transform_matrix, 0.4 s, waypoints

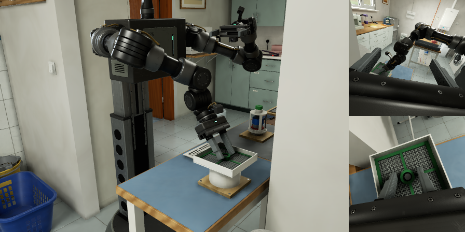R 634 -217 964, 62 -7 -78, -12 -99 0, 45. L 429 75 1324, 22 -97 -7, -98 -21 -2, 110. Base. Camera 1105 -961 1389, -65 69 -32, 74 68 -2
right matrix: 0.775 -0.118 0.621 0.634 -0.093 -0.993 -0.073 -0.217 0.625 -0.001 -0.781 0.964; gripper: 0.045
left matrix: 0.000 -0.977 0.215 0.429 -0.072 -0.215 -0.974 0.075 0.997 -0.016 -0.070 1.324; gripper: 0.110
base: 0.000 0.000 0.000

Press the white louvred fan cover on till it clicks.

right matrix: 0.777 -0.117 0.618 0.608 -0.092 -0.993 -0.072 -0.195 0.623 -0.001 -0.782 0.989; gripper: 0.074
left matrix: -0.001 -0.976 0.216 0.429 -0.072 -0.215 -0.974 0.075 0.997 -0.016 -0.070 1.324
